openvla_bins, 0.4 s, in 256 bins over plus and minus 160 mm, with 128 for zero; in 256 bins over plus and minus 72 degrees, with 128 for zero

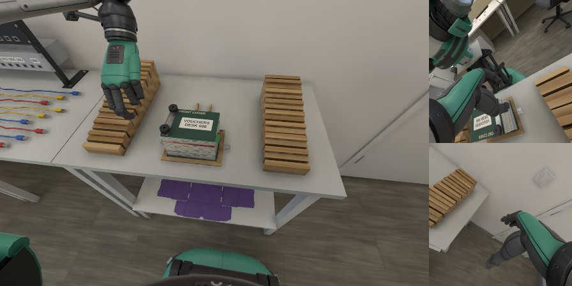R 451 -45 277, 1 59 81, 13 -80 58, 96, tips 15 -12 123, 21 106 124, 4 106 125, -13 107 122, -28 104 102. L -205 -92 432, 3 60 80, 6 -80 60, 39, tips 15 -20 124, 24 -74 125, 6 -74 125, -10 -40 66, -22 -39 60. Base. Head 8 45. Camera 463, -2 -59 -80

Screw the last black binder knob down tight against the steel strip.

128 128 128 128 128 128 255 128 128 128 128 128 128 128 128 128 128 128 128 128 128 128 88 111 127 128 111 105 105 128 128 128 128 128 128 128 128 128 128 128 128 128 128 128 128 128 128 128 128
